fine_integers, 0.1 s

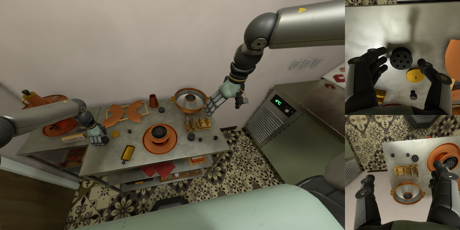R 466 -311 350, 0 0 -100, 0 100 0, 126, tips 0 -75 145, 23 74 147, 0 74 147, -23 74 147. L 609 386 35, 0 0 -100, 99 -11 0, 70, tips 0 44 145, 23 -42 146, 0 -43 146, -23 -43 146. Base. Head -10 48. Camera 133 -14 731, 65 -11 -75, -17 -99 0
46602,-31086,35047,-5,-31394,-2,12610,0,-7530,14509,2303,7363,14674,0,7364,14674,-2303,7364,14674,60930,38627,3499,23358,20999,36,6978,0,4426,14496,2303,-4242,14613,0,-4322,14641,-2303,-4251,14641,0,0,0,-1720,8450

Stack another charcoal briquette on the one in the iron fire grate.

46574,-31080,35060,-5,-31398,-7,12610,0,-7528,14510,2303,7360,14675,0,7360,14675,-2303,7360,14675,60880,38671,2560,23347,20992,62,6987,0,4479,14494,2303,-4276,14603,0,-4326,14651,-2303,-4297,14631,2,1,-3,-1720,8450
